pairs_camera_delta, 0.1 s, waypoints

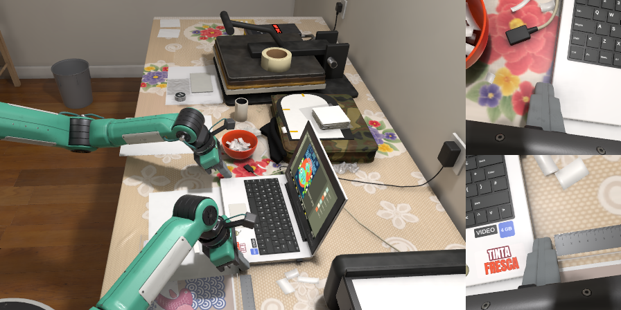R 25 255 963, 48 66 58, 9 62 -78, 0. L -17 55 1203, 47 64 61, 11 64 -76, 0. Camera 1590, 3 -77 -63

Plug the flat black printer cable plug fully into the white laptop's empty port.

R: position x=-8 y=+0 z=+0 rotation rx=+0.8 ry=-0.6 rz=+0.0 grip=+1 | L: position x=-8 y=+0 z=+0 rotation rx=-0.8 ry=+0.5 rz=+0.5
